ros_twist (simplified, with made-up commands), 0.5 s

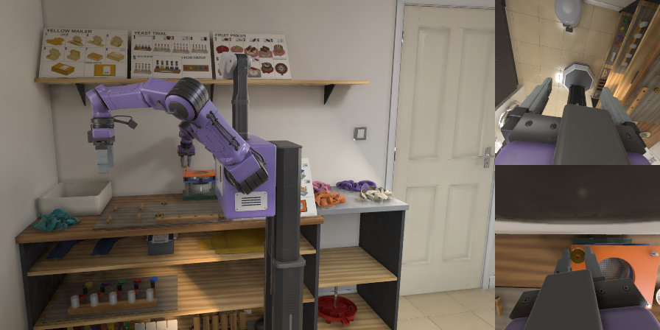R 233 -890 1033, 5 -34 -94, -98 -17 1, 28. L 499 97 1207, 0 0 -100, 0 -100 0, 94. Base. Camera 273 1319 1417, -18 -97 -17, -98 18 0

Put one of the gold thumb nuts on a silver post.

right_twist: {linear: {x: 0.000, y: 0.001, z: -0.022}, angular: {x: 0.00, y: 0.00, z: 0.00}}
right_gripper: {position: 0.000}
left_twist: {linear: {x: 0.000, y: 0.000, z: 0.000}, angular: {x: 0.00, y: 0.00, z: 0.00}}
left_gripper: {position: 0.094}
cmd_vel: {linear: {x: 0.000, y: 0.000}, angular: {z: 0.000}}
